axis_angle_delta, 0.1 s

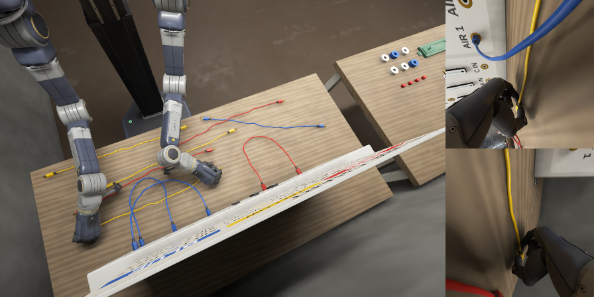R 610 -365 6, 4 -77 -64, 99 11 -7, 2, tips 19 33 107, 19 58 107, 6 43 68, -9 40 61, -21 40 55. L 577 185 6, -13 76 -64, -99 -12 7, 2, tips 18 -34 107, 18 -58 108, 6 -44 68, -10 -40 61, -21 -40 55. Base. Camera 718 65 868, -24 20 -95, 39 92 9

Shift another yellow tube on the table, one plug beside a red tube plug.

right position: 0.2 -0.4 3.8; rotation: 0.14 -0.99 -0.02 0.4; gripper: 0.0; thumb: 0.1 1.8 -1.1; index: 0.2 -1.6 -1.0; middle: 0.0 0.0 -0.2; ring: -0.1 0.0 -0.3; little: 0.0 0.0 -0.1
left position: -0.4 -0.4 3.8; rotation: 0.34 -0.81 0.47 0.4; gripper: 0.0; thumb: 0.2 -1.8 -1.2; index: 0.3 1.7 -1.1; middle: 0.0 0.0 -0.2; ring: 0.0 -0.1 -0.3; little: 0.0 0.0 -0.2
base: 0.0 0.0 0.0
